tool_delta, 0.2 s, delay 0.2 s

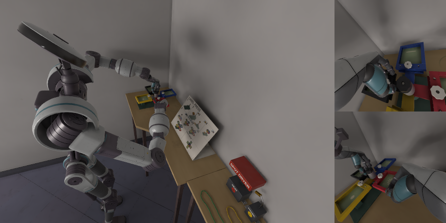R -58 922 1252, -49 66 57, 76 0 65, 0, tips 29 55 149, 24 73 155, 9 56 78. L -94 904 1482, 1 100 -1, -53 0 -85, 30, tips 22 -31 153, 37 -82 154, 5 -81 153. Base. Camera 1019, 2 62 78, 100 -3 0

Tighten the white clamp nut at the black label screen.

R502495507501499499500t496513494i506469487m500499501 L482495501501497496505t500500500i493493501m503497502 B500500500
